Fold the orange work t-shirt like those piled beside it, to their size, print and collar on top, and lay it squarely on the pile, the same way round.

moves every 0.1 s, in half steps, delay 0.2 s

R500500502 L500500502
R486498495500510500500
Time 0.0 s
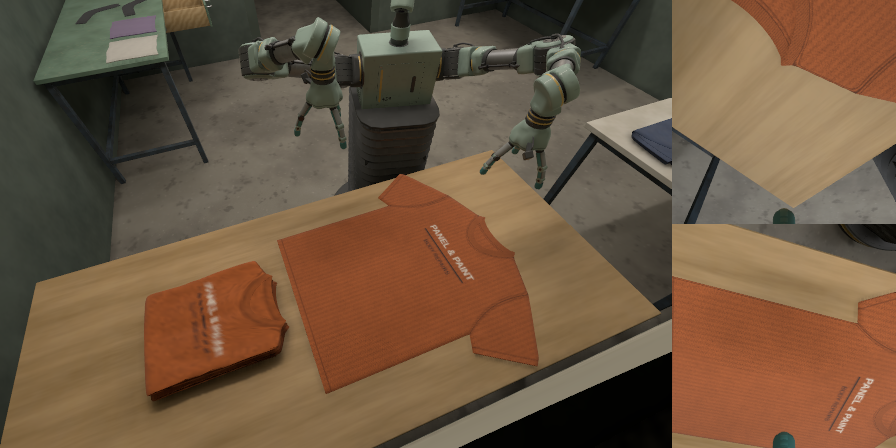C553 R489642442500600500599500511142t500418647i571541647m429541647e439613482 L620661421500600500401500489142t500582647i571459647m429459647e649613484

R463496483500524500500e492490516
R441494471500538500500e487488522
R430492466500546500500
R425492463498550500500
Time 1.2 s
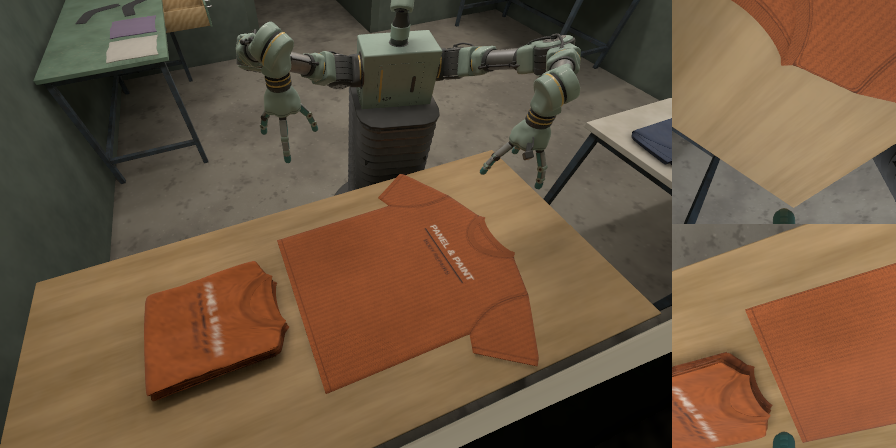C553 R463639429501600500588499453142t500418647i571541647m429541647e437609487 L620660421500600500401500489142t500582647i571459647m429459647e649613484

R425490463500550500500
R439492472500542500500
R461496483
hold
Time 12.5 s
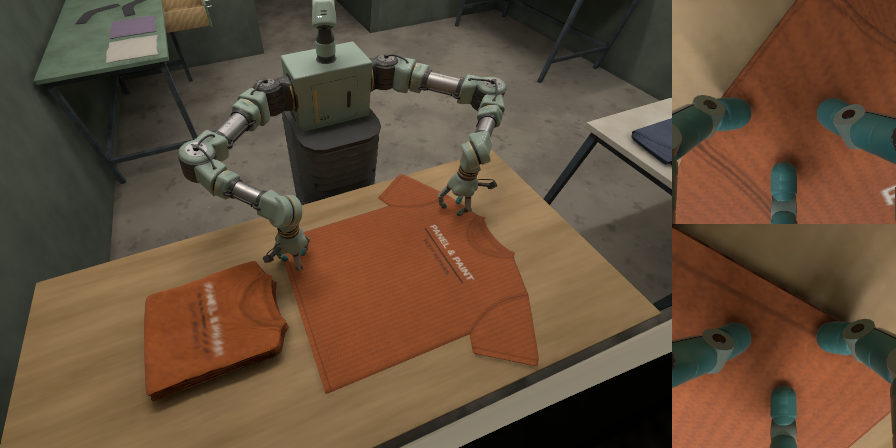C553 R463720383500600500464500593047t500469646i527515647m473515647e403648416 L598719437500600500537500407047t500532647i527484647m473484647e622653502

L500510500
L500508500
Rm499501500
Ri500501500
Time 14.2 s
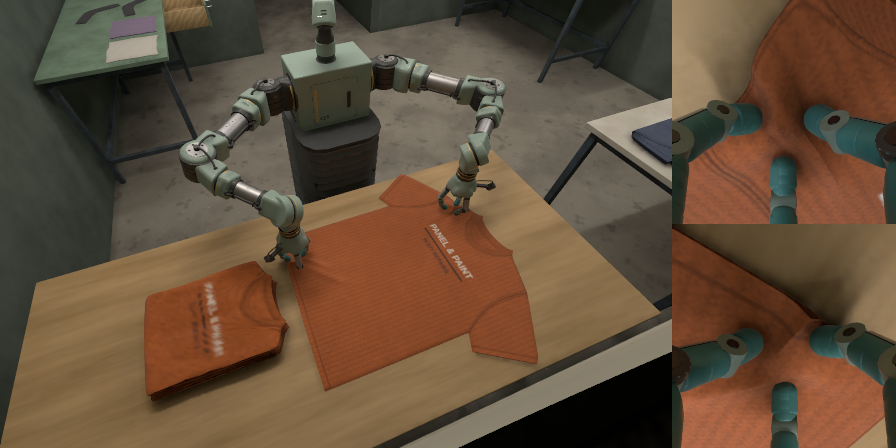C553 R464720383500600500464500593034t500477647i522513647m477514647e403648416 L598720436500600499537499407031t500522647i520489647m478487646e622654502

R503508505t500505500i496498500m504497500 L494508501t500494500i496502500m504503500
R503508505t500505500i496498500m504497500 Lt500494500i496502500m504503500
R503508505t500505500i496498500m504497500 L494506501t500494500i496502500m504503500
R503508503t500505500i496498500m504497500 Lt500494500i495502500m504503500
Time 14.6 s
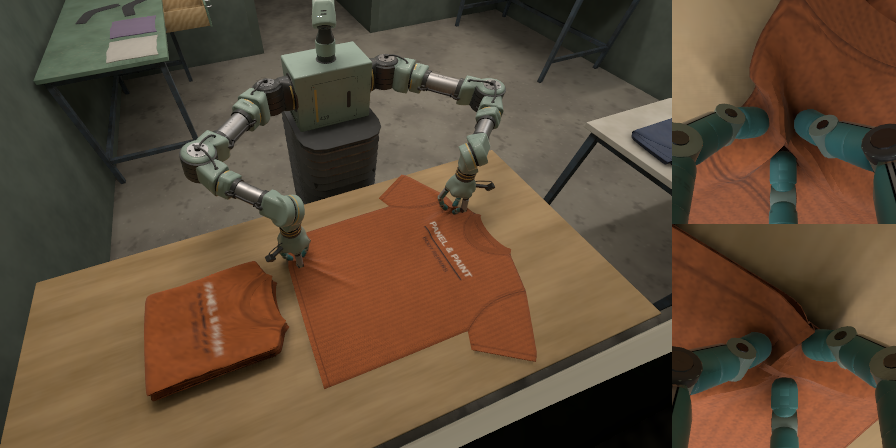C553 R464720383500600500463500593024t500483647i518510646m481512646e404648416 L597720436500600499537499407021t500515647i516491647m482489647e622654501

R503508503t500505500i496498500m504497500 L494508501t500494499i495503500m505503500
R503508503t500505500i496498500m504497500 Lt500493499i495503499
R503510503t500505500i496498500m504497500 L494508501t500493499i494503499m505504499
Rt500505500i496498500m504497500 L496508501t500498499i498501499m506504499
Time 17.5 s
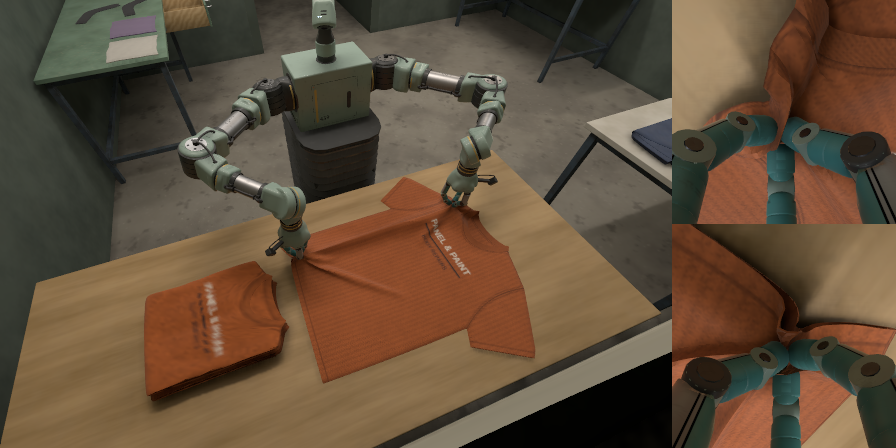C553 R466712383500600500463500593002t500495647i508507647m490507647e404644416 L596712435500600500537500407004t500506647i509492646m491492646e621650500

R504448491493500498500 L502448491493500498500
R504452491491500498500 L504452491493500496500
R504454491491500498500 L504456491491500496500
R504462491491500496500 L504462493491500496500
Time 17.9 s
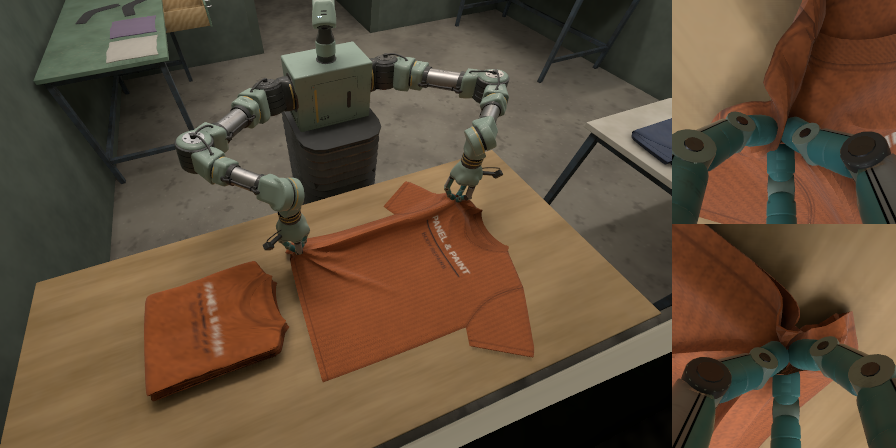C553 R466704382501600497464503593002t500495647i508507647m490507647e404640416 L596703433501600498537498407004t500506647i509492646m491492646e621645500

R502468491 L502468493
R501478496495500497500 L501478496495500497500
R500488498
R500496500
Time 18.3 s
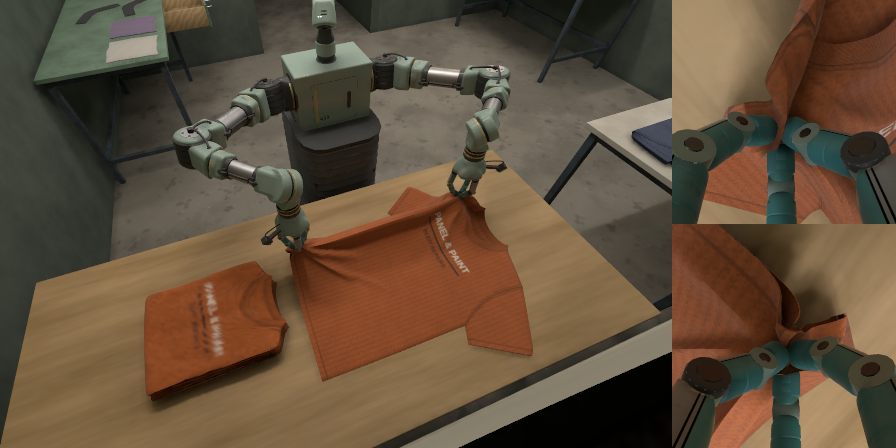C553 R467698380503600493464507593002t500495647i508507647m490507647e404637417 L597697431503600493537493407004t500506647i509492646m491492646e621642501

hold
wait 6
R500490500498500499500 L502490500498500500500
R501478496496500499500 L503478497496500499500
R502464491493500498500 L506464492493500498500
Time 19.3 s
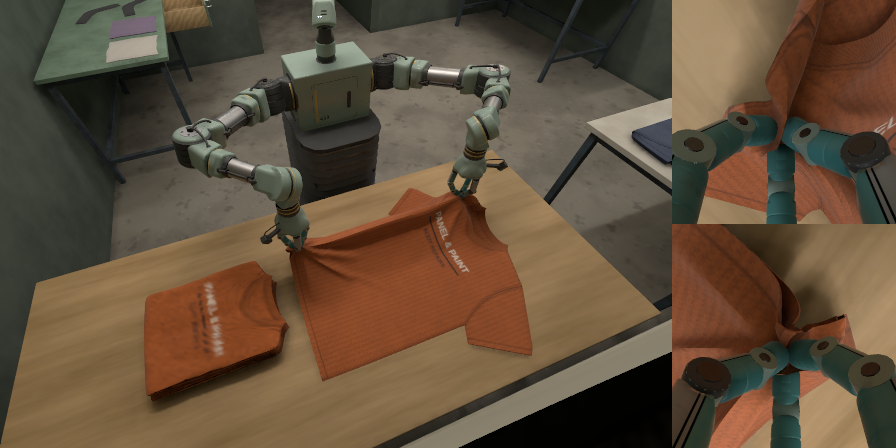C553 R467697380503600492464508593002t500495647i508507647m490507647e404636417 L597696431503600493537492407004t500506647i509492646m491492646e621641501

R501456487493500498500 L506456490493500498500
R502450485493498498500 L509452487493500498500
R504446483491498498500 L509448485493500496500
R507442480491500496500i467479469 L510444481491500496500
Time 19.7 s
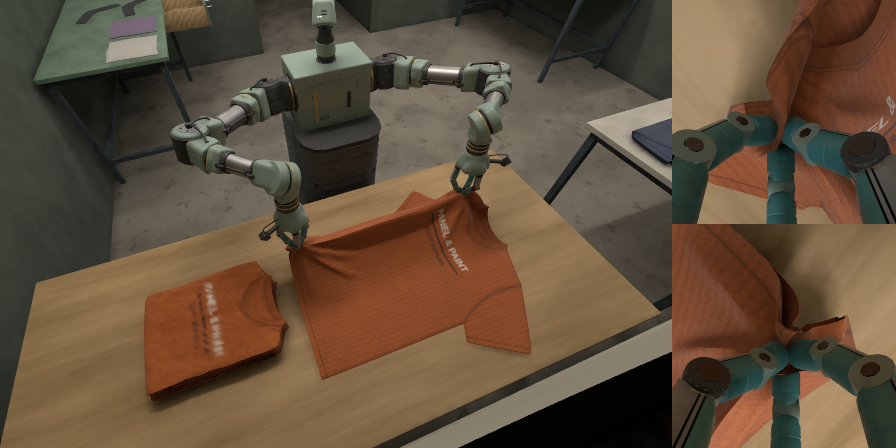C553 R468691378504599489464511592002t500495647i508507647m490507647e403634418 L598691429504599490536489408004t500506647i509492646m491492646e620639501

R508440475491500496500 L511442479491498496500
R510440473491500496500 L512440474489498497500
R509440471489500497500 L514440472489500497500
R511440468489500497500 L515440469488500495500
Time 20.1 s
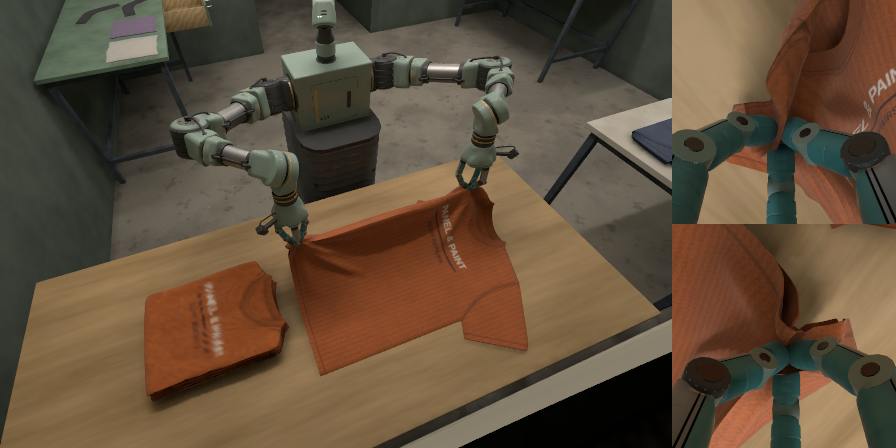C553 R469682374506599485464516592002t500495647i508507647m490507647e404630418 L600682426506599485537484408004t500506647i509492646m491492646e619635501

R510440467489500497500 L515442467488500495500
R514442464489500497500 L516442465490500494500
R515444461489500497500 L517446463491500496500
R515448459489500497500 L517448461491500496500
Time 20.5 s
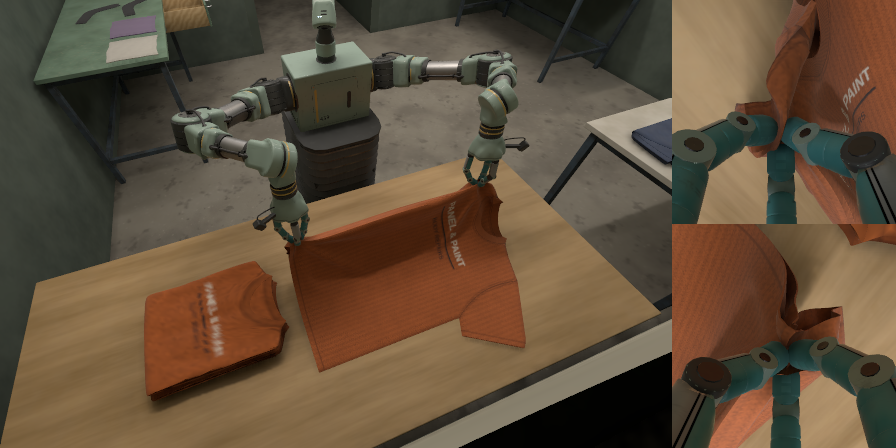C553 R471673369508598479464522591002t500495647i508507647m490507647e407625419 L602673421508597479536478409004t500506647i509492646m491492646e618630499

R516450457489500497500 L518450458489500497500
R516454457491500496500 L518454458489500497500
R516458459491500496500 L518456458491500496500
R515462459491500496500 L517460461491500496500
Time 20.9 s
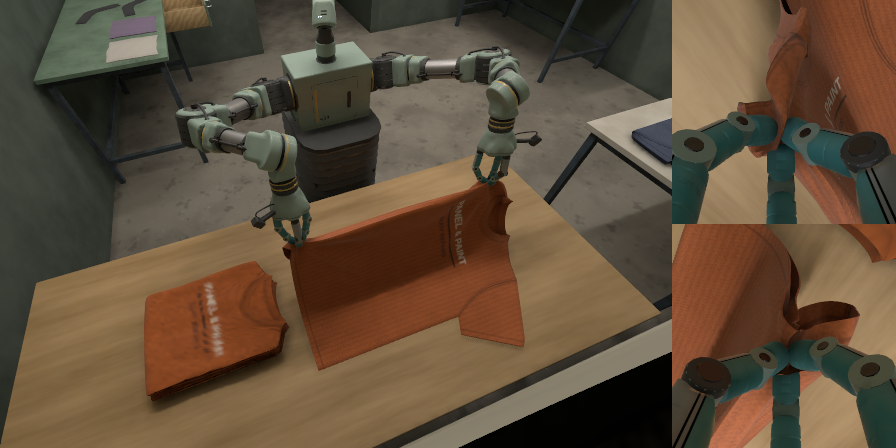C553 R473665362510596474464528589002t500495647i508507647m490507647e411622418 L605665414510596475536473411004t500506647i509492646m491492646e615626496

R515464461491500496500 L515464461493500496500
R512470464491500498500 L514470466493500496500
R511474470493500498500 L513474470493500496500
R507484480 L509484479
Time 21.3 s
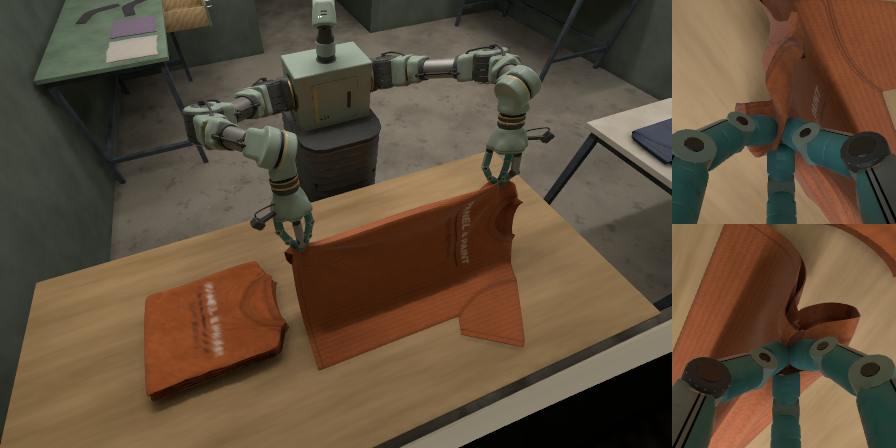C553 R476658355512595470465532588002t500495647i508507646m490507647e417619418 L608659407511595470535468412003t500506647i509493646m491492646e611623492

R504490491
L501496498
hold
hold
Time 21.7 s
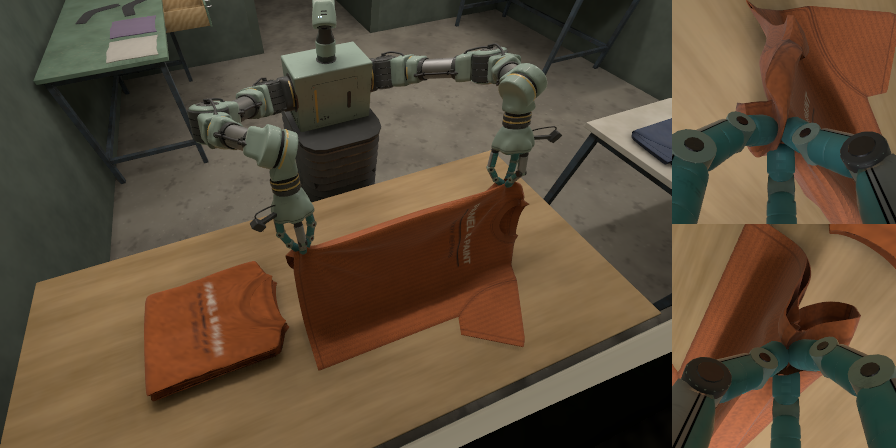C553 R478656351512594468465534587002t500495647i508507646m490507647e421618417 L609656403513594468535466413003t500506647i509493646m491493646e608622489

hold
hold
hold
hold
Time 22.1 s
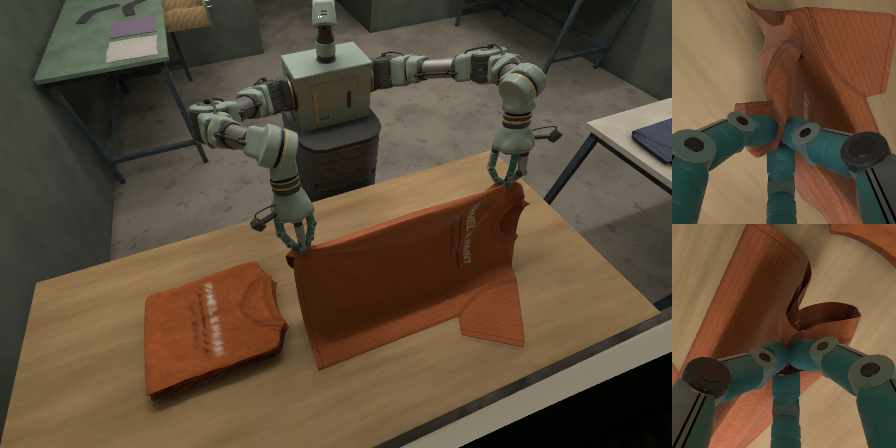C553 R478656351513594468465534587002t500495647i508507646m490507647e421618417 L609656403513594468535465413003t500506647i509493646m491493646e608622489

hold
hold
hold
hold
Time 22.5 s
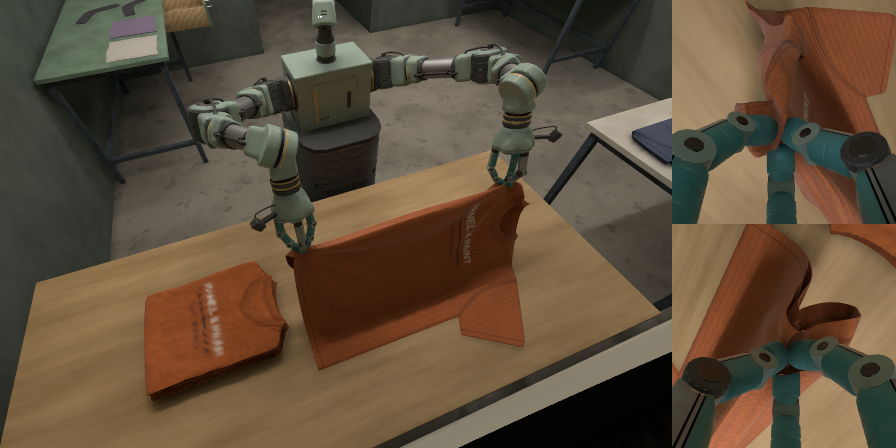C553 R478656351513594468465534587002t500495647i508507646m490507647e421618417 L609656403513594468535465413003t500506647i509493646m491493646e608622489

hold
hold
hold
hold
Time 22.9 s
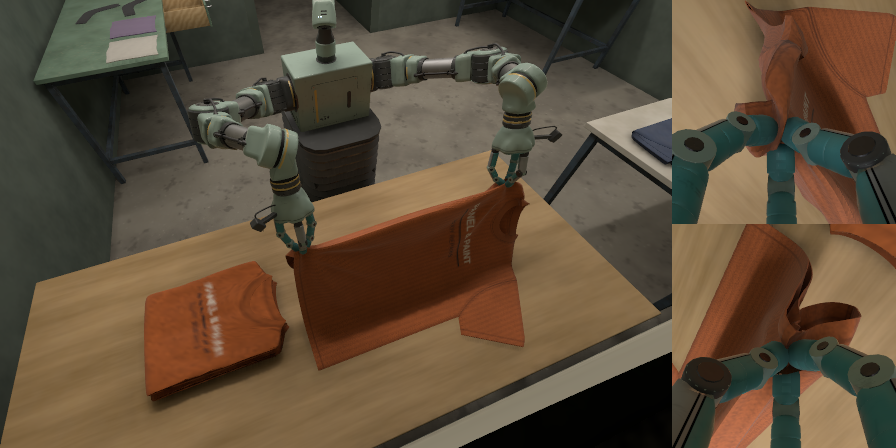C553 R478656351513594468465534587002t500495647i508507646m490507647e421618417 L609656403513594468535465413003t500506647i509493646m491493646e608622489

hold
hold
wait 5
R498512507 L496512507
R495526512 L493524514
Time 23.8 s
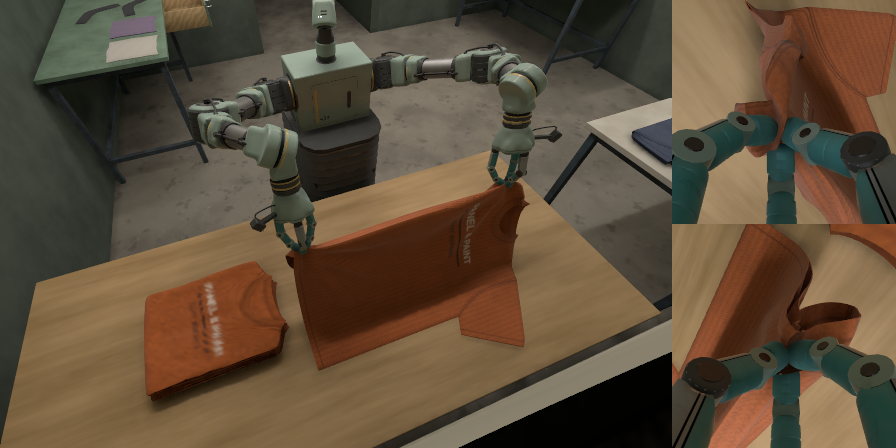C553 R478656351513594468465534587002t500495647i508507646m490507647e421618417 L609656403513594468535465413003t500506647i509493646m491493646e608622489

R490536519 L493534520
R489538523 L490538525500500502500
R487536530 L487536532
R485534537 L485532539
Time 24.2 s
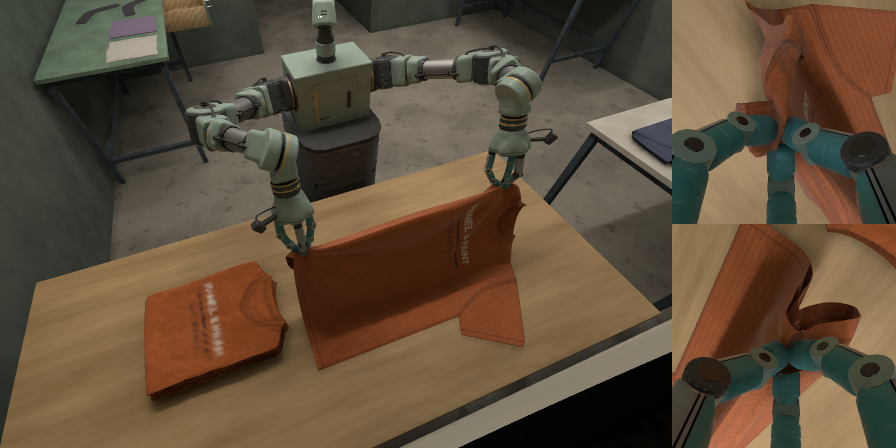C553 R477659353512594468465534587002t500495647i508507646m490507647e419620417 L609659405513594468535465413003t500506647i509493646m491493646e610623491

R481530546 L483528546500500500500
R478526553 L480526552
R477526555 L479526557
R477526557 L477526557
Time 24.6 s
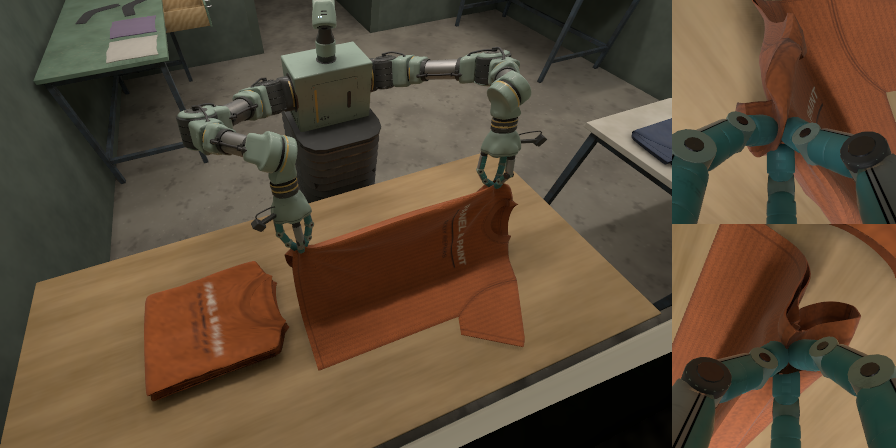C553 R475665358512594468465535587002t500495647i508507646m490507647e412622418 L606664411512594468535466413003t500506647i509493646m491493646e614626495

R478528553 L479530555
R480532550 L480532550
R481534546 L481534546502500501500
R482538544502500501500 L482536544
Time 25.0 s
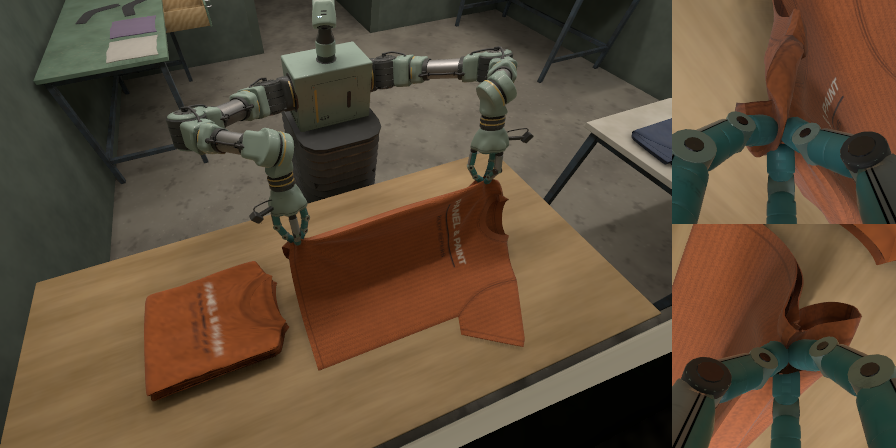C553 R471669367513594468465535587002t500495647i508507646m490507647e404625420 L603669419513594468535465413003t500506647i509493646m491493646e619629502

R484540541504500501500 L484538541504500501500
R483542539 L485542541504500501500
R485542539505500503500 L485542539505500503500
R486542536507500502500 L486542536507500502500
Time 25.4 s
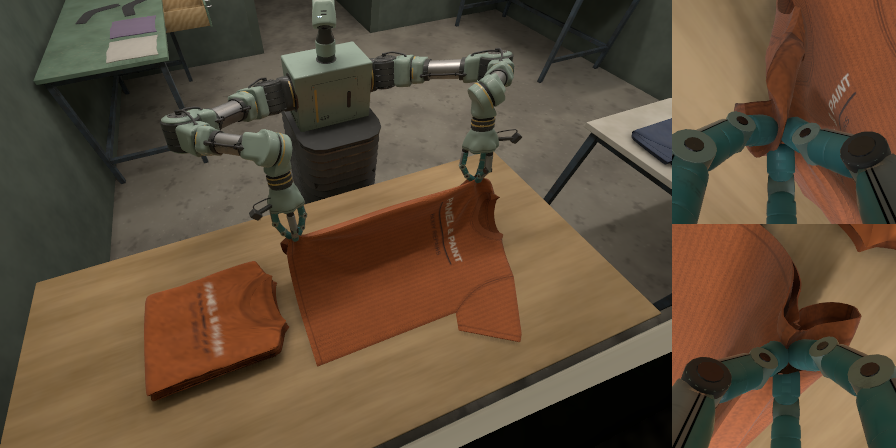C553 R469675373512594469465534588002t500495647i508507646m490507647e399628421 L600674426512594469535467412003t500506647i509493646m491493646e621632506

R488542534507500502500 L486542534507500502500
R489544530507500502500 L489544532507500502500
R488542526507500502500 L490542527507500502500
R489542523507500502500 L490542525507500504500
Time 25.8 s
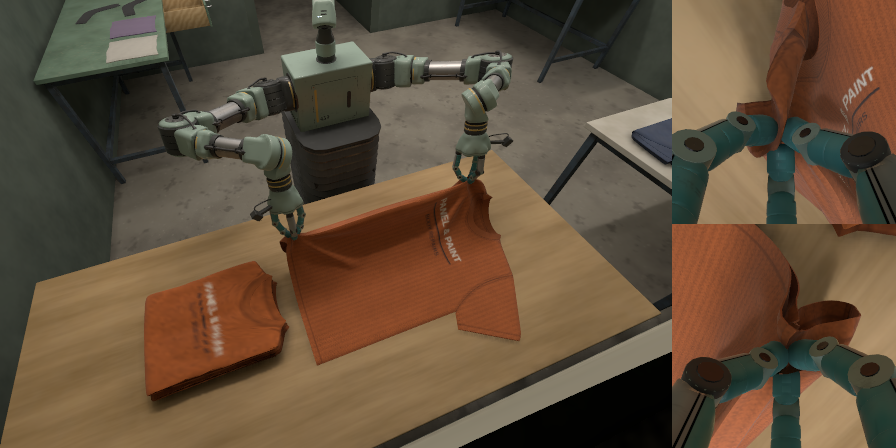C553 R467681379511595472465530589002t500495647i508507646m490507647e396631422 L598681431511595472535470411003t500506647i509493646m491493646e623635509

R491540521507500502500 L491540521507500504500
R492538518507500502500 L492536518507500502500
R495526514 L495526514
L498516509
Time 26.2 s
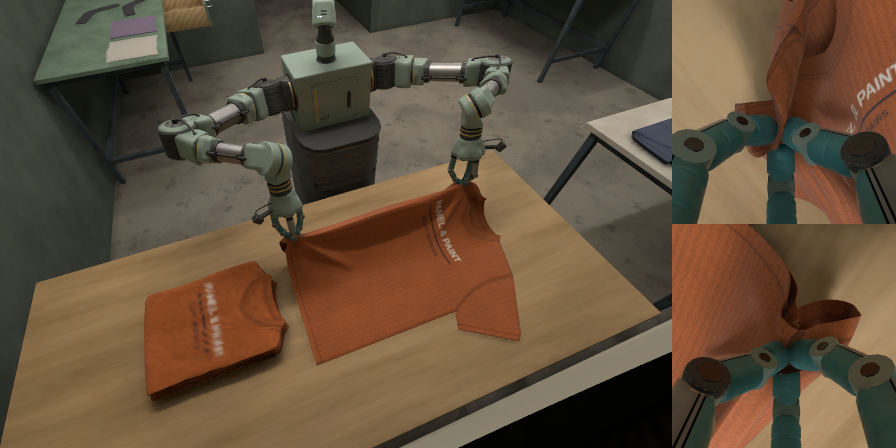C553 R465688382510596475465527590002t500495647i508507646m491507647e394634422 L597687435509597476536474410003t500506647i509493646m491493646e624638510

hold
hold
hold
hold
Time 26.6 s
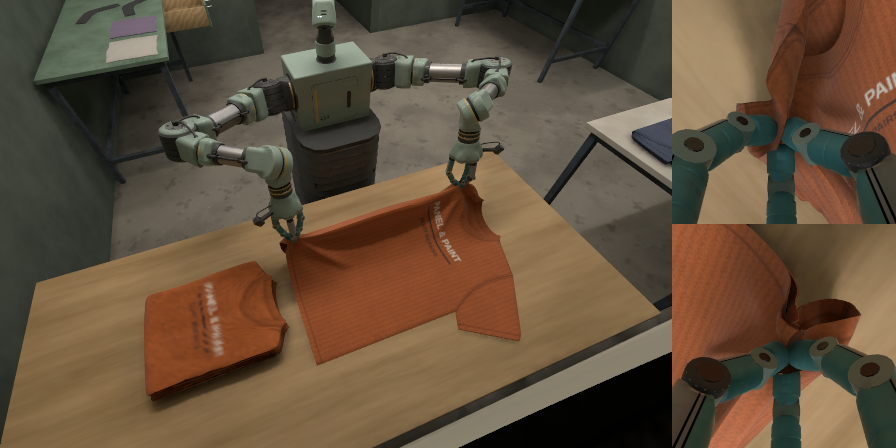C553 R465690383509597477464525590002t500495647i508507646m491507647e394635422 L596690436509597477536475410003t500506647i509493646m491493646e625640510

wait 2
R497506505489500497500 L499504504489500497500
R496510507477500491500 L498510507477500491500
R493516512468500487500 L497516511468500487500
R494516516464500486500 L494518516463500485500
R492520518464500486500 L494520518463500485500
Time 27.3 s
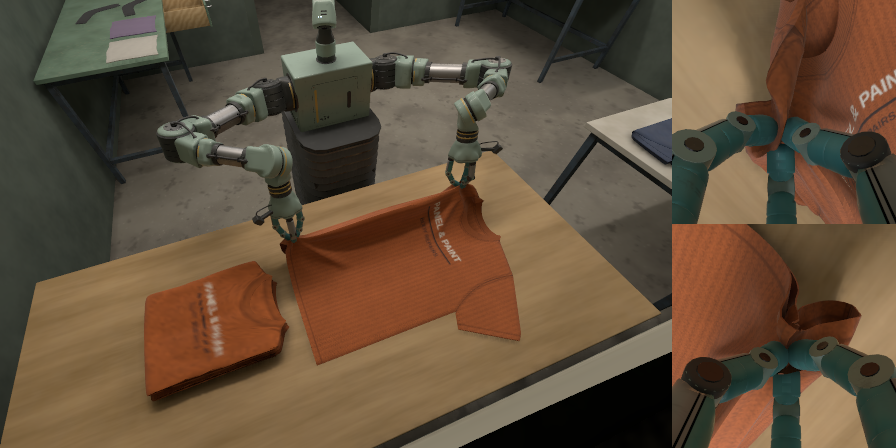C553 R464691384511595470465532588002t500495647i508507646m491508646e392636423 L596691436511595471535469412003t500506647i509493646m491493646e625641512

R493522520466500486500 L493522520466502486500i467521470
R492524525472498488500 L491524523471502491500
R490524527479500491500e470518520 L490526525478502493500
R489526530 L488526528
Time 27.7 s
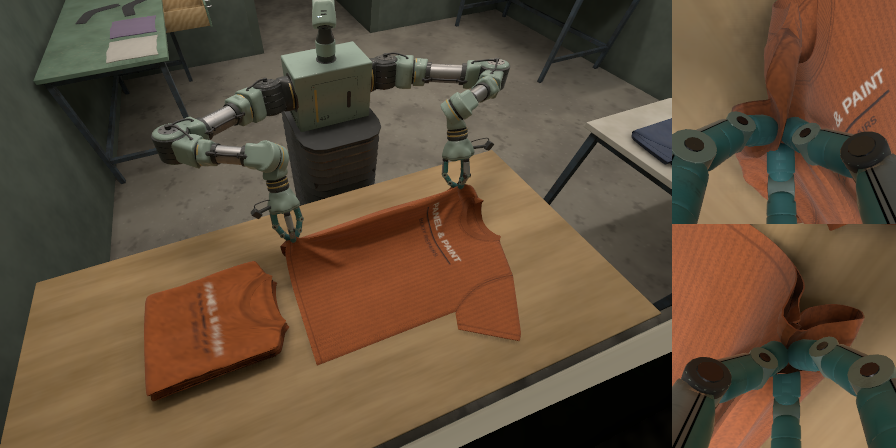C553 R464694386518586453468550580002t500495647i508507646m491508646e385641427 L596694438519586453532450420003t500506647i509493646m491493646e628646519

R487526532 L487528530
R486528534 L486528534
R485530537502500501500 L485528537502500500500
R483530539505498503500 L485528541504500501500
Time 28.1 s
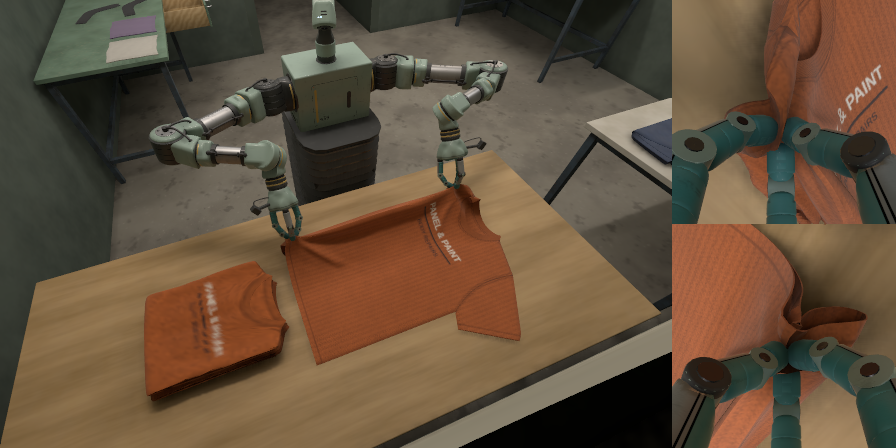C553 R462698390521582447470557577002t500495647i508507646m491508646e381644429 L594698442520582447530443423003t500506647i509493646m491493646e629650525

R482528542507500502500 L484530543509500502500
R484528541511500503500 L486528543512500505500
R485524539512500505500 L485526539514500505500
R488518528509500504500 L489518530
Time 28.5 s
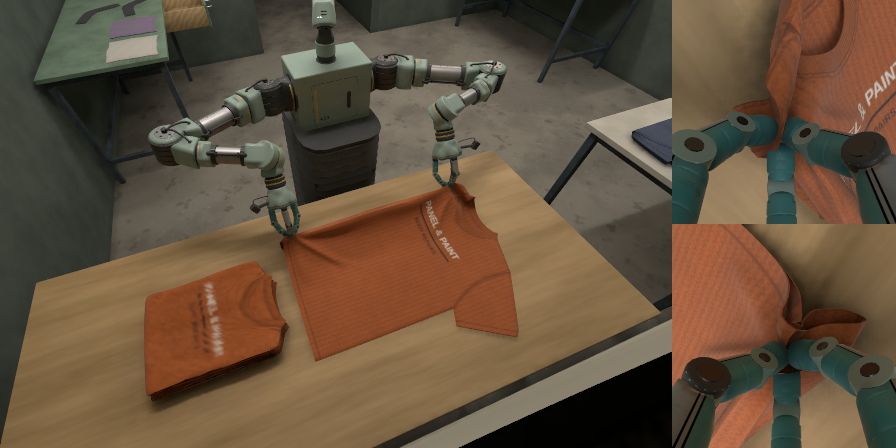C553 R460702396520584449469554578002t500495647i508507646m491508646e379646431 L592702448520584449530445422003t500506647i509493646m491493646e629652527

hold
hold
hold
hold
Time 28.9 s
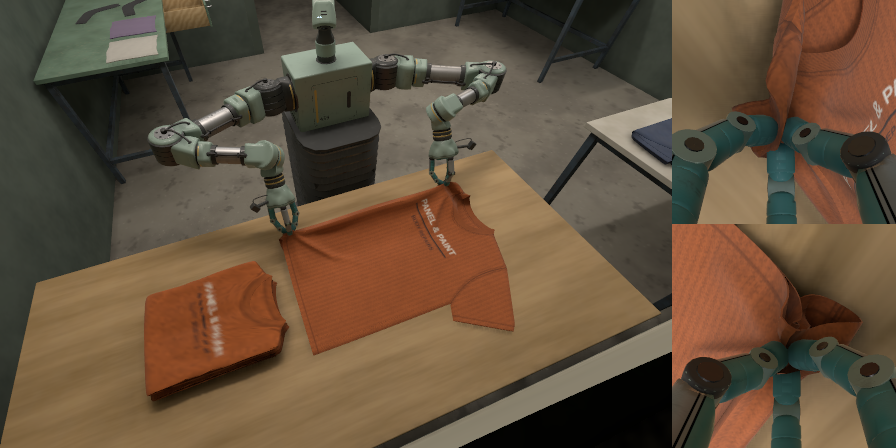C553 R458705400518587453468550580002t500495647i508507646m491508646e378647432 L590705452518587453531450419003t500506647i509493646m491493646e630652528

hold
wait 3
B495500500
B484500500
R498498507500500500500 B471500500
